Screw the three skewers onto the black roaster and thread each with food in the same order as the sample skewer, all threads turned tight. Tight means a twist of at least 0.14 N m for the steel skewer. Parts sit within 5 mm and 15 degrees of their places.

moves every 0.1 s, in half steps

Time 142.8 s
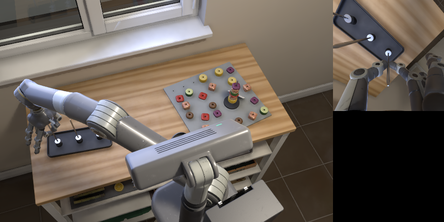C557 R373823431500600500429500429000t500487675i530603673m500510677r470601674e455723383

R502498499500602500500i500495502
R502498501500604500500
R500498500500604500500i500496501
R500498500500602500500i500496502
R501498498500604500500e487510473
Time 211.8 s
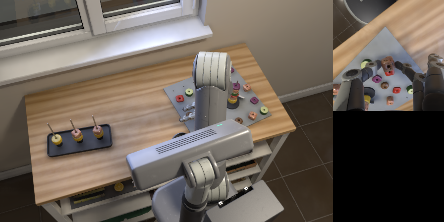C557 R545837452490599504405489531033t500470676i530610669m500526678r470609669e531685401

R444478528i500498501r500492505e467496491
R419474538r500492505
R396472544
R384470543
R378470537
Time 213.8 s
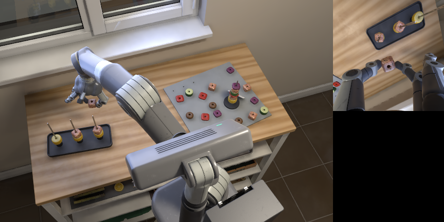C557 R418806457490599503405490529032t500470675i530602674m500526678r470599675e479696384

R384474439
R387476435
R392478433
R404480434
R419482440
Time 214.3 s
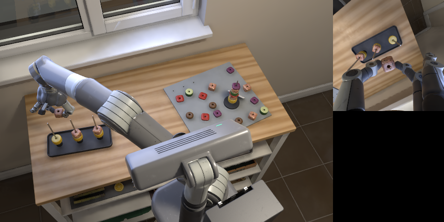C557 R384799438490599503405490529032t500470675i530602674m500526678r470599675e466704378

R440488456
R459492470
R477496485
R493498496
hold
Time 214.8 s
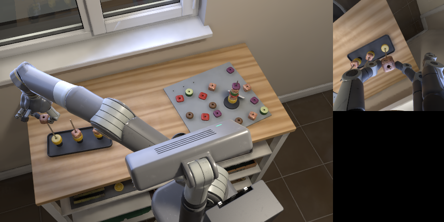C557 R373797431490599503405490529032t500470675i530602674m500526678r470599675e462709376

hold
R502514499
R502528499
R501536498
R500536500e489510495
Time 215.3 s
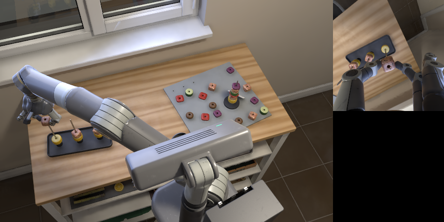C557 R374801431490599503405489529032t500470675i530602674m500526678r470599675e461710376

R502536501
R500536500502500499500
R501540498511500497500
R499548496520500495500
R498560491536500489500
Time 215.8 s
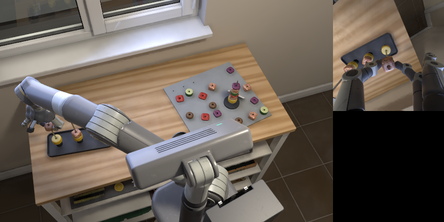C557 R374814431492599510405490528032t500470675i530602674m500526678r470599675e457713372

R498572491550500485500
R497576489549500487500
R498574491538498490500t500505499i500504497m500492498
R501560496522498494500t500502499i500502499m500497499
R502542501t500499500i500501500m500501500
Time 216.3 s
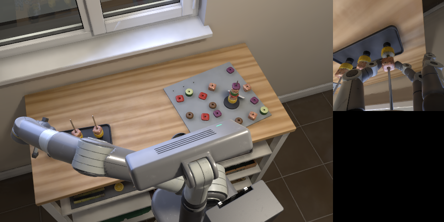C557 R374833430503590544403491525032t500471675i530601674m500526678r470599675e447726353

R499522502t500497500m500502500
Rt500496500m500503500
Rt500495500i500499500m500504500
R502498499t500495500i500511493m500506500r500513492
Ri500514491m500505500r500519488
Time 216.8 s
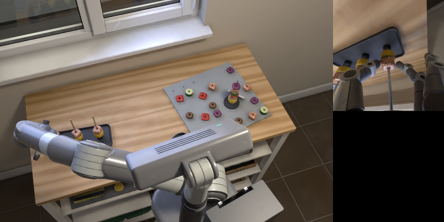C557 R374836430503589545403491524043t500465676i530604673m500531678r470602674e446728353

Ri500513491r500519487
R500496500i500507494r500511491
R500478500i500505496m500501500r500506495
R500456500i500506496r500505496
R500432500r500508493
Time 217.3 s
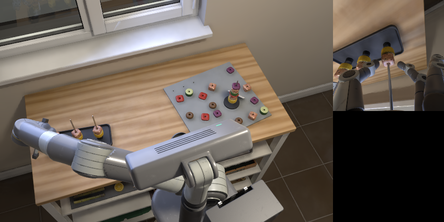C557 R374831430503589545403491524048t500463676i530616664m500535678r470620661e447725353

R501414502498504501500i500506495r500505496
R505402504491514502500i500507494
R512398510485526502500e518472526
R535404522472544505500i500502498e518476549
R561418536460562510500
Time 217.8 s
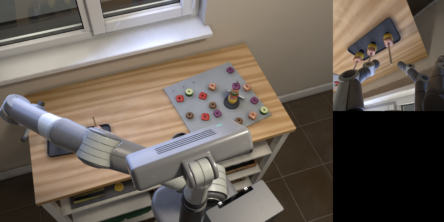C557 R377805431508594533411492544048t500463676i530624658m500535678r470625657e453715358

R591438554456572517500
R610462560459568522500i500503497
R608482553472548517500i500503497
R592496544485526510500
R564506530
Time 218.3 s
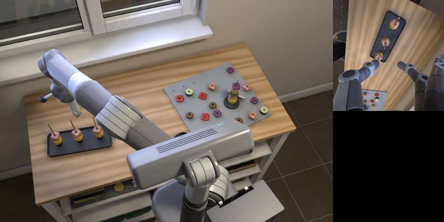C557 R404796444500600501444499583049t500463676i530622659m500535678r470625657e468701373

R540508520498502499500
R520504510
hold
hold
hold
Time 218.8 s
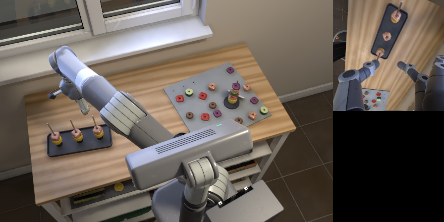C557 R409797447500600500445500584049t500463676i530622659m500535678r470625657e470699374

Rt500496502m500504502
Rt500485505m500518504
Rt500466505m500531503
Rt500456501m500545499
Rt500459496m500533497
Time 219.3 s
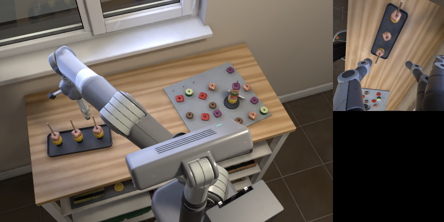C557 R409797447500600500445500584110t500434682i530622659m500567682r470625657e470699374

Rt500476495m500523496
Rt500487496
Rt500493497
Rt500497498i500503497m500501499
R511502505500502500500t500508499m500491500
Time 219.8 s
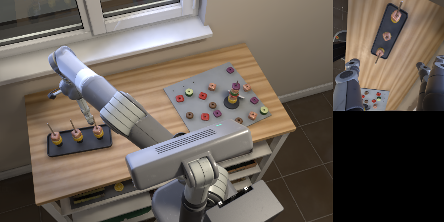C557 R409797447500600500445500584152t500408676i530622659m500590678r470625657e470699374

R525506513t500511500m500488500
R545514523500502500500t500511500i500503497m500489500e509494505
R564524530500504500500t500509499m500490499e512490508
R582532540500506500500t500507499m500489499e520488516
R599538548500508500500t500506499m500489499e523488523
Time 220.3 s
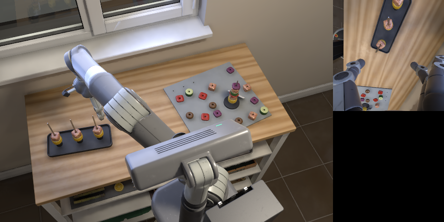C557 R423802454500600500448500585123t500424676i530621660m500571678r470625657e474697377

R604544550500510500500t500506500m500488500
R604544550500512500500t500507500m500487501
R604544550500512500500t500508500m500487501
R606544552500512500500t500509500m500488500
R606544552500512500500t500509500m500489496
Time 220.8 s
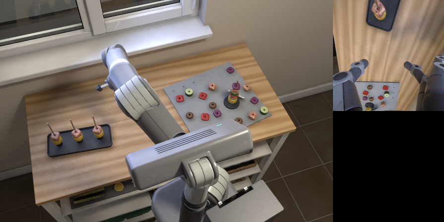C557 R453814468500600500457500590095t500433676i530621660m500552678r470625657e480696387

R606544550501512498500t500509500m500488490e513514543
R604544550501512498500t500510500m500487484e512518545
R603546549502512501500t500510500m500495493e519520551
R604546552502512501500t500510500m500497493e524520556
R606544550500512500500t500511494m500498495e525524559
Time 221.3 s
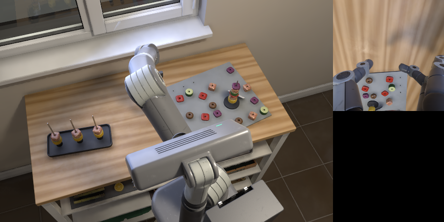C557 R480826480500600500467500594068t500445676i530621660m500537665r470625657e485701401

R604544550500512500500t500512489
R603546549502510499500t500512485
R593540547502508501500t500509491m500498499
R580534539502506501500t500503502i500502499m500495499r500497503
R562526530t500499499i500504496m500501500r500500499
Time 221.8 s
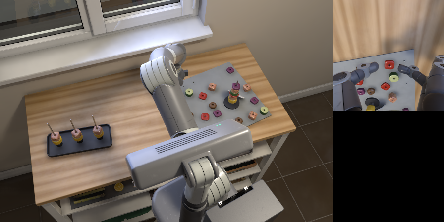C557 R510839494500600499477501597046t500463663i530621660m500532659r470624657e495709418

R542518520502502501500t500500496m500501500r500500499
R524508511t500500495m500503501r500502498
R510504503t500500496i500501499r500505496
hold
Rr500502498
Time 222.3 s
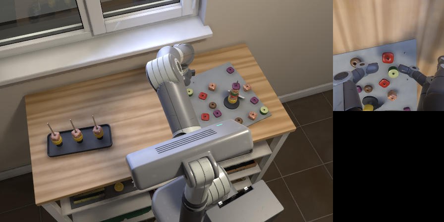C557 R516842497499600500478500597047t500463658i530625657m500534660r470624658e498712421

hold
hold
R500520500500502500500
R500542500
R499554502
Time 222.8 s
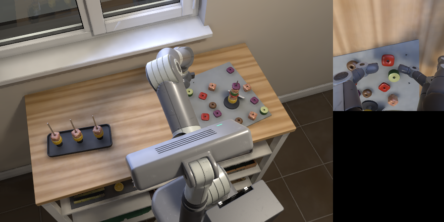C557 R516848497500600500478500598048t500463658i530625657m500534660r470624657e498714423

R501552502t500503500m500496500e491534518
R502538501t500504500m500495500e492526512
R500522500m500495500e498514508
R500510500t500505500m500495500e499504504
Rt500506500m500495500
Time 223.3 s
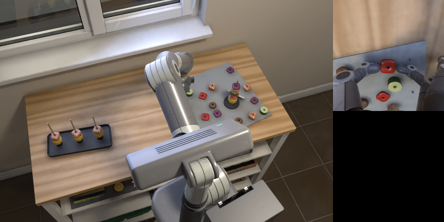C557 R516855497500600500478500598036t500468658i530625657m500528660r470624657e497720426

Rm500495500
Rt500499500m500499500
Rt500501499i500497503m500496498r500497502
Ri500494505m500495498r500493506
Rt500503499i500493506r500492506
R500500500i500492506m500495499r500492506
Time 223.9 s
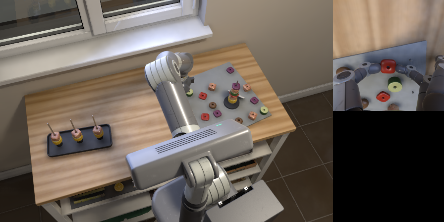C557 R516855497500600500478500598034t500469657i530621660m500527659r470620661e497720426

R500498500i500492506r500492506
Ri500492506r500493505
R500496500
R501494498i500496503r500493504
R501490498
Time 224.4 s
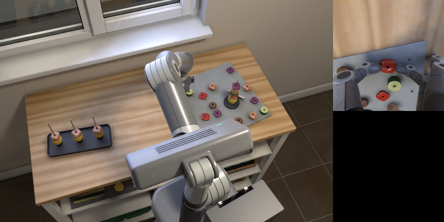C557 R516854497500600500478500598033t500470657i530610669m500526660r470613666e497719426

R501480498t500504499i500498501m500495498r500493504
R498468499t500505499i500497501m500494498r500495504
R494444498i500496502m500493498r500495503
R488424492t500506498i500493504m500492498r500493504
R471406484i500492504r500492504
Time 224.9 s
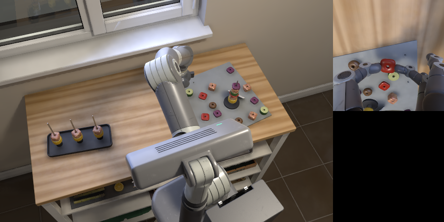C557 R514842496499600501478499598031t500470658i530604672m500525660r470603672e497711420

R453396474499494498500i500493504r500493504
R433398465499478498500i500494503r500495503
R417410456498464499500
R406424451498452499500
R399438447498442499500e492462438
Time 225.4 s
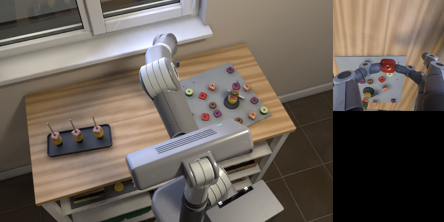C557 R495816486500600501455499589031t500470658i530596676m500525660r470596676e495695402

R391450443498436499500
R388460440498432499500
R388466440498428499500
R386472441498426499500i500499500r500499500
R384480441498424499500
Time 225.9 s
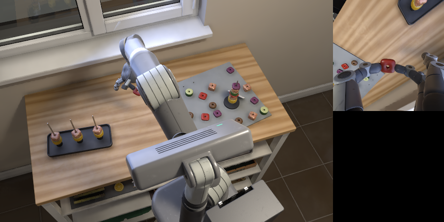C557 R467806472500600500412500548031t500470658i530595676m500525660r470596676e494688389

R384484439500424500500e480500476
R386488439500424500500
R384492439500426500500
R384496439500430500500
R384498439498434501500
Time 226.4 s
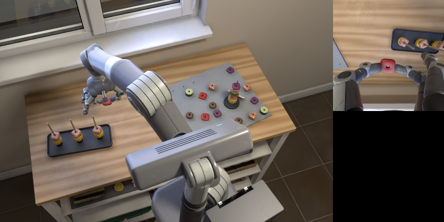C557 R431802454501600500405501470031t500470658i530594676m500525660r470595676e487690384

R386500439499438502500
R390504440500444500500
R399506445500456500500e454530493
R415506456499468502500e459528491
R440504469499478502500
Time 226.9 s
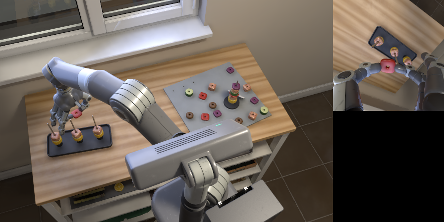C557 R402803439501600500430501429031t500470658i530594676m500525660r470595676e475698383

R462502479499486502500
R482500489
hold
R500500500
hold
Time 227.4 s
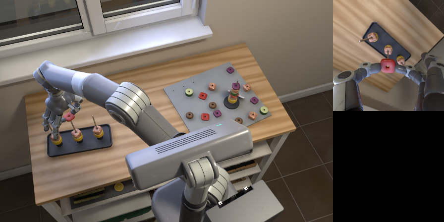C557 R397803436500600500435500424031t500470658i530594676m500525660r470595676e473700383

R500502500
R500512500
R500526500
R501532502
R501534502501500502500
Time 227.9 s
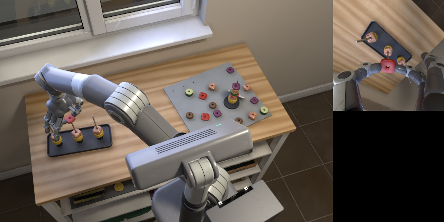C557 R397807436500600500435500424031t500470658i530594676m500525660r470595676e472701384

R502538499509500511500
R502542499517500519500
R503542497522500527500
R503544497525500530500
R503544497527500530500
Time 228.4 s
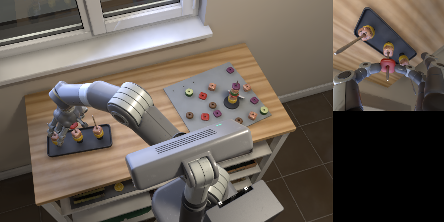C557 R397820436482597515434500425031t500470658i530594676m500525660r470595676e475696379

R503550497525500530500
R502556499523498529500t500505497m500495498
R502550499516498519500t500502499m500498499
R501536498t500499500m500501500
R500522500t500498500m500502500
